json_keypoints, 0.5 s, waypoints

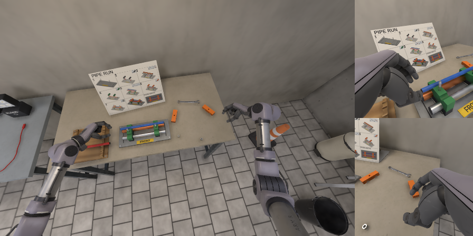R 591 -292 153, -16 48 -86, 98 18 -9, 26, tips 15 18 124, 23 74 126, 5 43 74, -11 40 66, -27 38 59. L 499 390 148, 22 -53 -82, -97 -5 -23, 26, tips 14 -26 124, 22 -68 125, 5 -68 125, -11 -40 66, -27 -38 59. Base. Head 0 63. Camera 223 0 853, 45 0 -89, 0 -100 0
{"right": {"points": [610.7, -349.7, 256.2, 568.4, -296.4, 154.7, 613.5, -288.2, 150.7], "thumb": [15.0, 17.7, 124.4], "index": [22.9, 74.3, 125.8], "middle": [5.0, 43.1, 73.8], "ring": [-11.3, 39.8, 65.7], "little": [-27.1, 37.7, 59.4]}, "left": {"points": [472.6, 452.7, 245.9, 476.9, 388.4, 142.1, 522.0, 390.7, 152.9], "thumb": [14.5, -26.4, 124.1], "index": [22.3, -67.8, 125.0], "middle": [5.0, -67.9, 125.1], "ring": [-11.3, -40.2, 65.7], "little": [-27.0, -37.6, 59.4]}, "base": [0.0, 0.0, 0.000], "head": [-0.001, 1.099]}

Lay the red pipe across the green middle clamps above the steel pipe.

{"right": {"points": [611.0, -350.2, 256.3, 568.8, -297.0, 154.7, 613.9, -288.7, 150.7], "thumb": [15.1, 17.3, 124.4], "index": [23.2, 74.7, 125.8], "middle": [5.0, 43.5, 73.6], "ring": [-11.3, 39.8, 65.6], "little": [-27.3, 37.8, 59.3]}, "left": {"points": [384.5, 625.0, 238.3, 396.4, 565.4, 132.3, 441.3, 571.0, 144.5], "thumb": [14.5, -26.7, 124.1], "index": [22.0, -68.4, 124.8], "middle": [5.0, -68.5, 125.1], "ring": [-11.5, -40.4, 65.6], "little": [-27.4, -37.7, 58.8]}}
